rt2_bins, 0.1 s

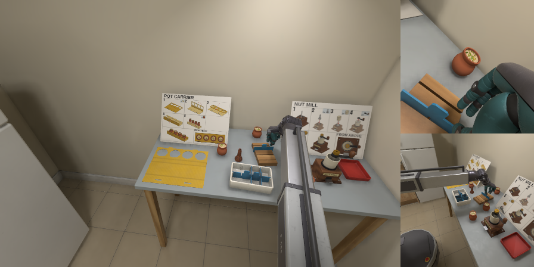R 893 -142 883, 0 0 -100, 99 11 0, 18, tips 15 31 122, 24 65 123, 6 64 123, -9 31 78, -18 32 70. Camera 41 179 1578, 79 7 -61, 9 -100 0

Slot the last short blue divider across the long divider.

0 128 128 120 128 128 128 230 128 128 128 128 128 128 128 127 128 128 128 128 128 128 128
